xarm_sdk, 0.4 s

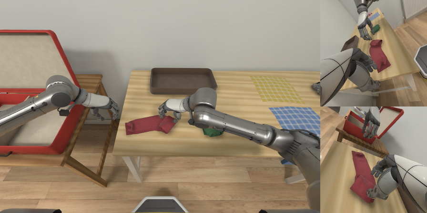R 521 -41 909, 6 11 -99, 48 87 13, 46, tips 13 20 134, 25 82 135, 7 82 135, -12 82 132. L 507 252 934, 0 1 -100, -27 96 1, 36, tips 14 -24 134, 25 -77 136, 6 -77 135, -12 -77 131. Base. Head 0 50. Camera 132 1 1468, 64 0 -77, 0 -100 0
right.set_servo_cartesian([520.6, -40.6, 908.8, 172.7, -0.1, 151.2])
right.set_gripper_position(376)
right.move_thumb(13.5, 19.6, 134.1)
right.move_index(24.9, 81.6, 135.2)
right.move_middle(6.5, 81.7, 135.3)
right.move_ring(-11.7, 82.3, 131.5)
left.set_servo_cartesian([507.2, 251.7, 933.8, 179.7, 0.3, -164.3])
left.set_gripper_position(297)
left.move_thumb(14.2, -24.3, 134.5)
left.move_index(25.1, -76.8, 135.7)
left.move_middle(6.4, -76.7, 135.3)
left.move_ring(-11.6, -77.5, 131.3)
base.move(0.0, 0.0, 0.0)
head.move(0.1, 50.1)

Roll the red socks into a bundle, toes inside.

right.set_servo_cartesian([514.2, -52.3, 904.3, 156.4, -0.2, 149.8])
right.move_thumb(13.3, 19.6, 134.1)
right.move_index(24.9, 81.9, 135.1)
left.set_servo_cartesian([507.3, 251.7, 933.8, 179.6, 0.4, -164.3])
left.set_gripper_position(296)
left.move_thumb(14.0, -23.6, 133.8)
left.move_index(25.1, -76.7, 135.7)
left.move_middle(6.3, -76.7, 135.2)
base.move(0.0, -0.1, 0.0)
